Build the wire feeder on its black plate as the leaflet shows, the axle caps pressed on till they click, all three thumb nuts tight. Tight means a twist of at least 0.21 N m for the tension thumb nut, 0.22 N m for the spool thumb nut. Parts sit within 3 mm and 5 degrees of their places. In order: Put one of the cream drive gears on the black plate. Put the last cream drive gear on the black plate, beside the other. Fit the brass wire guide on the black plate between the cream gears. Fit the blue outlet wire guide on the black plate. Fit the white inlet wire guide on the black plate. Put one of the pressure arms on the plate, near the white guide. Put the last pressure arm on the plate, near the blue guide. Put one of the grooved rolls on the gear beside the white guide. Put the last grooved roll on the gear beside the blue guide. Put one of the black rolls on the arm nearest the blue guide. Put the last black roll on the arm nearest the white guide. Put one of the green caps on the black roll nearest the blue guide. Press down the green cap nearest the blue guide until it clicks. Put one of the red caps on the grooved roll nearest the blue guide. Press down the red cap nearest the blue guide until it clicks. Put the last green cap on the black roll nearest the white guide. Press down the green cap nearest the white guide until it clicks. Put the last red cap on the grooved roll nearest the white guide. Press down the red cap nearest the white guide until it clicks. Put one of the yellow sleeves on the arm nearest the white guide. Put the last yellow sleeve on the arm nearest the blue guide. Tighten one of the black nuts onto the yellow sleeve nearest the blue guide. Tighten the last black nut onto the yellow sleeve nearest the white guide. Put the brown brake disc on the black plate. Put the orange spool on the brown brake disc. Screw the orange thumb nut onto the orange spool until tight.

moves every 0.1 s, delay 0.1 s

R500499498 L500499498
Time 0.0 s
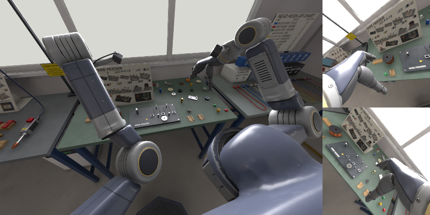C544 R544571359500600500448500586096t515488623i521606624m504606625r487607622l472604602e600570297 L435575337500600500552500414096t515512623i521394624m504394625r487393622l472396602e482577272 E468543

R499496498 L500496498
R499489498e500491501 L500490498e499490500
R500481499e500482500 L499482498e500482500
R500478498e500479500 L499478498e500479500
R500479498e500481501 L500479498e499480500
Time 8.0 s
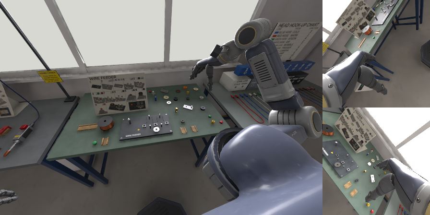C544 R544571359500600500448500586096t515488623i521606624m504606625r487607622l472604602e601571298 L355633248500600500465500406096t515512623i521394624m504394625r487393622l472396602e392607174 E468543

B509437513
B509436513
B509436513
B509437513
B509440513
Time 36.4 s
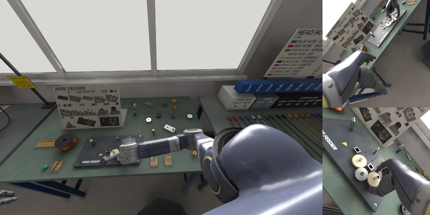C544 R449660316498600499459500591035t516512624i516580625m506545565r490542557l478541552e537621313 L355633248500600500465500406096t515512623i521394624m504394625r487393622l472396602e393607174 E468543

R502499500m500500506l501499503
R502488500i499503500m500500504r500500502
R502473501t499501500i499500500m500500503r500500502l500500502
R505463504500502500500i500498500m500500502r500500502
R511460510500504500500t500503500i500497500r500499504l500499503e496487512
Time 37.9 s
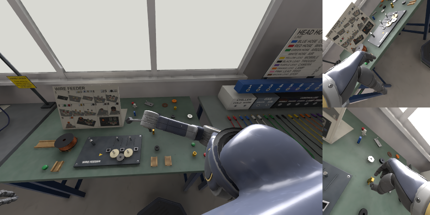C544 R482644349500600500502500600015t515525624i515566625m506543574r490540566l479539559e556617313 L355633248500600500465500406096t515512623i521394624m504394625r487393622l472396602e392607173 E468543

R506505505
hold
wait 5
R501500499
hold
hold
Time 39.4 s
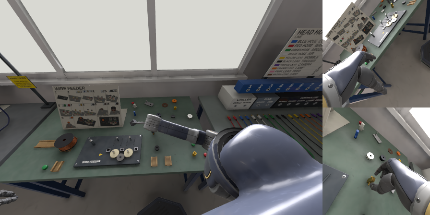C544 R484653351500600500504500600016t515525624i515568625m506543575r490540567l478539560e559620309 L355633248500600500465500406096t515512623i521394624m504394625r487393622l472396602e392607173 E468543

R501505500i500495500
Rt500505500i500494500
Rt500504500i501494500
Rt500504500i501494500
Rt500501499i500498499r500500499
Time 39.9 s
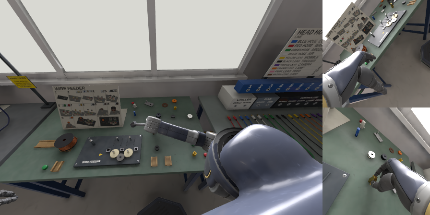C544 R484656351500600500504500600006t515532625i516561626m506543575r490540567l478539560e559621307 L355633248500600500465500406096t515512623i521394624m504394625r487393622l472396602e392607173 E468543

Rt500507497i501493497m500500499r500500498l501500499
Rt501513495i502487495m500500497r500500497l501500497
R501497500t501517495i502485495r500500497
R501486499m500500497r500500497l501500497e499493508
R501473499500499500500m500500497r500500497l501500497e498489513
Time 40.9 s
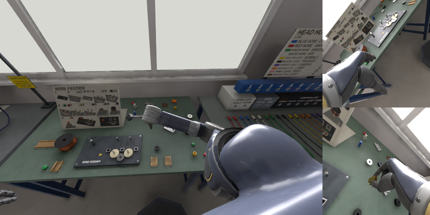C544 R480636348500600500490500599003t515533624i516559625m507544567r490541559l479539554e557614316 L355633248500600500465500406096t515512623i521394624m504394625r487393622l472396602e393607173 E468543

R484498488500482500500
R484500487500482500500m500500497r500501498
R484500487500482500500
R484500488500482501500m500501498l500501499e501495504
R485500488500483501500r499501499
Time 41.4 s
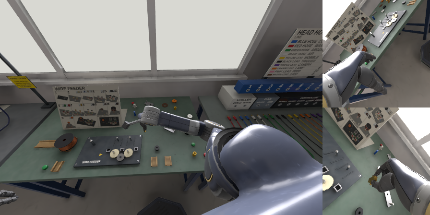C544 R471636341501600501456500590003t515534624i516559625m507544564r490542557l479540552e556612317 L355633248500600500465500406096t515512623i521394624m504394625r487393622l472396602e393607173 E468543

R485499488500483500500
R484499487499482500500
R484500488499482501500
R485500488500482501500
R485499488500482500500e496493506
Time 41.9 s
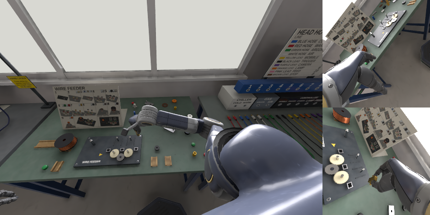C544 R461636335500600500428500570004t515534624i516559625m507545563r490542556l478541551e555610320 L355633248500600500465500406096t515512623i521394624m504394625r487393622l472396602e393607173 E468543

R484499488500482500500e494492508
R484500488500483501500e493494507
R484500488500483501500e492494506
R484499487500482501500
R485499488500482500500
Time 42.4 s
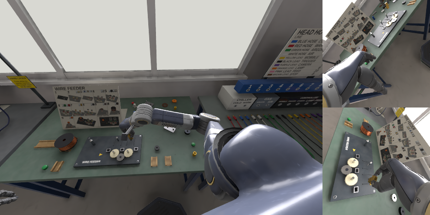C544 R453636329500600500410500545004t515534624i516559625m507545563r490542556l478541551e552606323 L355633248500600500465500406096t515512623i521394624m504394625r487393622l472396602e393607173 E468543

R485499488500482500500
R484500487500482501500
R484503488500483501500
R485507489499483500500
R489517490499486500500e490501501
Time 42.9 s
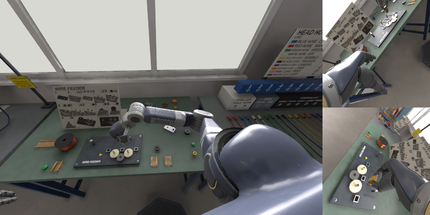C544 R443637322500600501401500511004t515534624i516559625m507545563r490542556l478541551e545603327 L355633248500600500465500406096t515512623i521394624m504394625r487393622l472396602e393607173 E468543

R493526493500491501500t503515495l500501500
R497525496
R500518499500499500500
R502509500
hold
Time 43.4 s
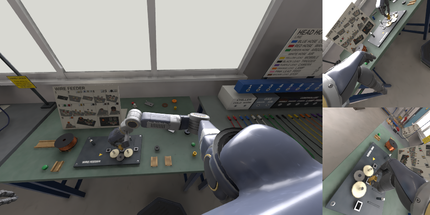C544 R439649320501600500400501496004t516533624i516559625m507545563r490542556l478542551e542607325 L355633248500600500465500406096t515512623i521394624m504394625r487393622l472396602e393607173 E468543

hold
hold
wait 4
R502499500501500502500
R502499500502501504500
R502500500502501503500
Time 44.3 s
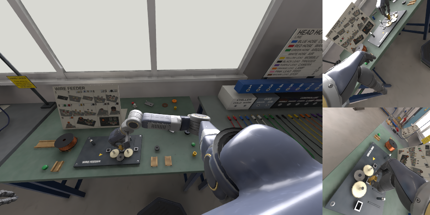C544 R439649320499600500400499496004t516533624i516559625m507545563r490542556l478542551e543607324 L355633248500600500465500406096t515512623i521394624m504394625r487393622l472396602e393607173 E468543

R502502500
R501503500
R501504500
R501504499
R501504499
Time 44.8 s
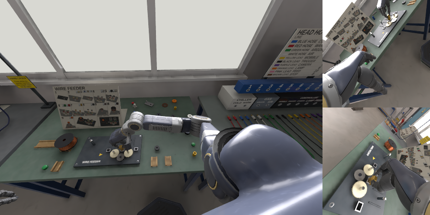C544 R439651320497600502400497497004t516533624i516559625m507545563r490542556l478542551e544609323 L355633248500600500465500406096t515512623i521394624m504394625r487393622l472396602e393607173 E468543

R502504500
R502504500
hold
hold
hold
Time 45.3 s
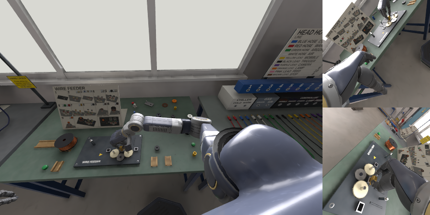C544 R439653320497600502400497497004t516534624i516559625m507545563r490542556l478542551e544610322 L355633248500600500465500406096t515512623i521394624m504394625r487393622l472396602e393607173 E468543

R501501499t501508498i501493498
Rt500499500i500499500
Rt500498500i500501500
R502500500t500497500i500503500
Rt501497500i500504500
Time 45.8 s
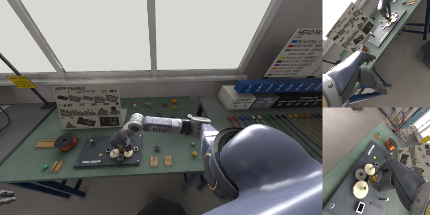C544 R439653320497600502400497497006t516532624i516560626m507545563r490542556l478542551e544610322 L355633248500600500465500406096t515512623i521394624m504394625r487393622l472396602e393607173 E468543

Rt500498500
Rm500500501
R501497500t499499500i499501500m500499505r500498503l500500503
R501485500m500498507r500498506l501498505e500492506
R503474503500502501500t499496500i499504499m500499506r500499504l501497506e501487509
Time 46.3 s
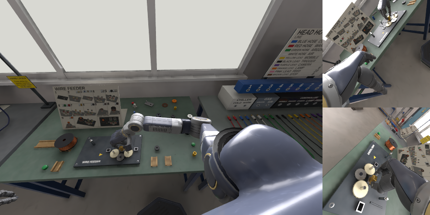C544 R439652320497600502400497497011t516529624i516565626m507544566r490541558l478542553e544610322 L355633248500600500465500406096t515512623i521394624m504394625r487393622l472396602e393607173 E468543

R509475516500508501500m500501504r500500502l501498504
R516482529500514500500i500503500m500501504r500500502
R520491536499517499500m500499503l500500502
R521497538499518500500m499500502r500500502
R520500538500519500500m499500502r500500502
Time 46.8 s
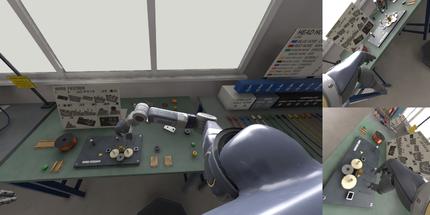C544 R445642331497600502401497515016t515525624i515569625m507544573r490540562l478539558e549606324 L355633248500600500465500406096t515512623i521394624m504394625r487393622l472396602e393607173 E468543

R520500538500519499500r500500502l501500501e511499498
R520501538500518499500m500500501r500500502e509497499
R520500538500518500500r500500502e507499498
R519500537500519500500e504500499
R517500537500519500500e501498501
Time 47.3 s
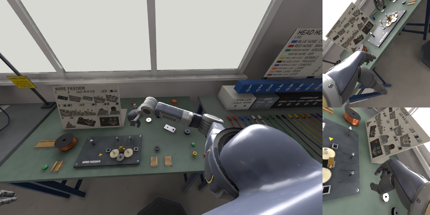C544 R456643352498600502413498549016t515525624i515569625m506543574r490540565l479539560e555607322 L355633248500600500465500406096t515512623i521394624m504394625r487393622l472396602e393607173 E468543

R514500537500518500500
R510500537500518499500
R504500536500519499500
R497499536500519500500
R486500534500518500500
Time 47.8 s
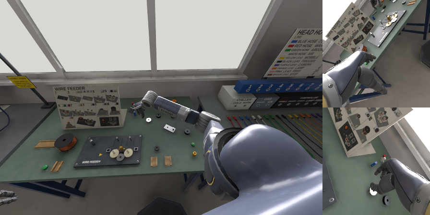C544 R462643373500600501436499577016t515525624i515569625m506543574r490540566l479539560e551605324 L355633248500600500465500406096t515512623i521394624m504394625r487393622l472396602e392607173 E468543

R475500532500517500500e458484514
R469501528500516500500e453482512
R469502523501514500500e453484507
R476504515501509500500
R486505508501505501500
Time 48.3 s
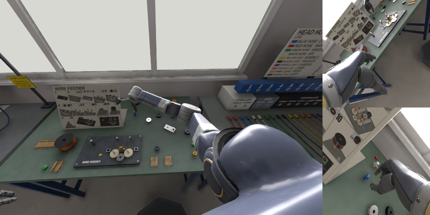C544 R448644391500600500465500594016t515525624i515569625m506543574r490540566l479539560e530597330 L355633247500600500465500406096t515512623i521394624m504394625r487393622l472396602e393607173 E468543

R495503503
hold
R501500500500500500500
hold
R501499499
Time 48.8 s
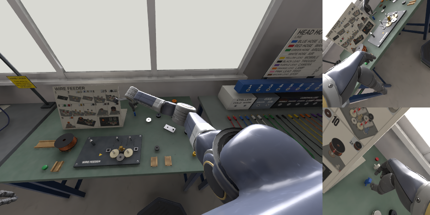C544 R445646393500600500468500595016t515525624i515569625m506543574r490540566l479539560e523596330 L355633247500600500465500406096t515512623i521394624m504394625r487393622l472396602e393607173 E468543

hold
R502501499
R502511500
R502520500
R503520500
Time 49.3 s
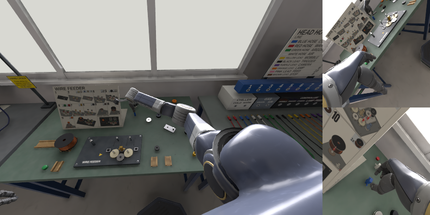C544 R445649393500600500468500595016t515525624i515569625m506543574r490540566l479539560e523597330 L355633247500600500465500406096t515512623i521394624m504394625r487393622l472396602e393607173 E468543

R503516500t500503500i500496500
R502510500t500504500i500495500
R501504499i500495500
R501501499t500503500i500495500
Rt500503500i500495500
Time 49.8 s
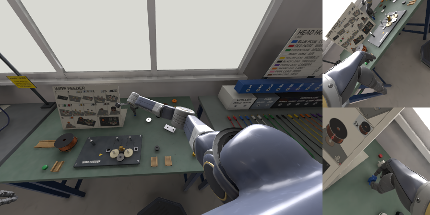C544 R445656393500600500468500595010t515529624i516564626m506543574r490540566l479539560e523600328 L355633247500600500465500406096t515512623i521394624m504394625r487393622l472396602e393607173 E468543

R501499499500499500500t500503500i500494500
R501499499t499503500i500494500
Rt499499500i500497499
Rt500505499i501494498m500500499r500500499l500500499
R502497500t502512497i502489496m500500497r500500497l500500497
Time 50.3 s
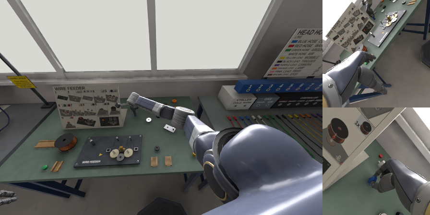C544 R445656393500600500467500594006t515530624i516559626m506543574r490540566l479539560e523600328 L355633247500600500465500406096t515512623i521394624m504394625r487393622l472396602e393607173 E468543

R502486500t502517495i502486495
R501471498m500500497r500500497l501501497
R502460493500497500500t502516495i503485495m500500497r500500497l501501498e510486507
R505456486500493500500m500500497l501501498e516487508
R507468475500488500500m500500497r500500497l500500498e522496504
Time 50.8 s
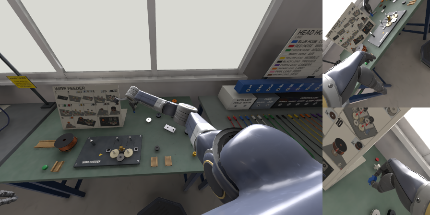C544 R446645392500600501465499594004t515532624i516558625m506544571r490540562l479540556e526596330 L355633247500600500465500406096t515512623i521394624m504394625r487393622l472396602e393607173 E468543

R508484466499483500500i502485494m500500497l500500498e526506499
R509494463499481500500m500500497r500501497l500500498e526510496
R509499463499481500500e524511495
R508501463499481500500m500500497r500501498l500501498e522511494
R508501463499481500500e521510493
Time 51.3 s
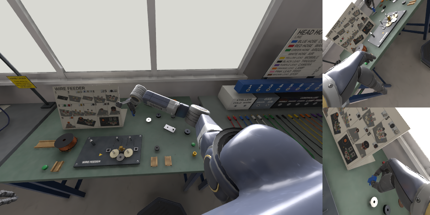C544 R449635373500600501436499577004t515532624i517558626m506544566r490541558l478540553e539599330 L355633247500600500465500406096t515512623i521394624m504394625r487393622l472396602e393607173 E468543

R509500462499481500500e519508493
R509501462499482500500t503516495m500501498r500501499l500501499e518507493
R508501463499482500500
R508500464500481500500
R508500463500481500500
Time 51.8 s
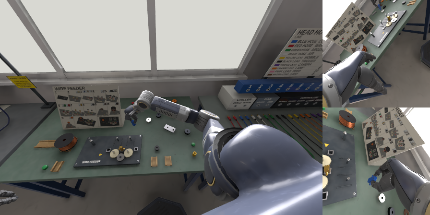C544 R453636352500600500413500550004t516532624i517558626m506545563r490542556l478542551e550603325 L355633248500600500465500406096t515512623i521394624m504394625r487393622l472396602e393607173 E468543

R508500463499481500500
R509501463499482500500e511502495
R509501463499482500500
R508502463499481500500
R508506465499482500500
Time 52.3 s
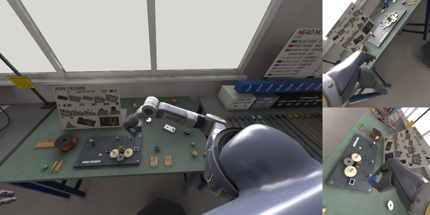C544 R457636334500600500402500520004t516532624i517558626m506545562r490542556l478542551e557606322 L355633248500600500465500406096t515512623i521394624m504394625r487393622l472396602e393607173 E468543

R507518472500486500500
R505527481500490500500
R503525490e504509491
R502519496
R501510500500500500500
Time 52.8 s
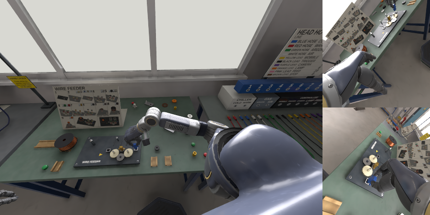C544 R459647321500600500400500496004t516532624i517558626m506545562r490542556l478542551e561612316 L355633248500600500465500406096t515512623i521394624m504394625r487393622l472396602e392607173 E468543

hold
hold
hold
R501499500500501500500
R499499500500503500500
R499500500500504500500
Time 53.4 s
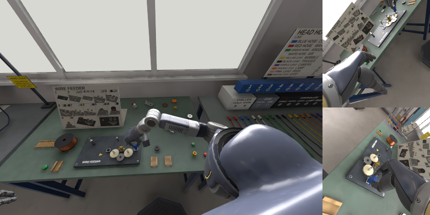C544 R459649321500600500400500498004t516532624i517558626m506545562r490542556l478542551e561613315 L355633248500600500465500406096t515512623i521394624m504394625r487393622l472396602e392607173 E468543

R500503500
R501504500
R501504500
R501504500t503516495r500501499
R501504500
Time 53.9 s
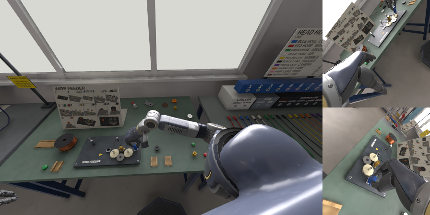C544 R459650321500600500400500500004t516532624i517558626m506545562r490542556l478542551e560614315 L355633248500600500465500406096t515512623i521394624m504394625r487393622l472396602e392607173 E468543

R502504499
R502504499
R501503499
hold
hold
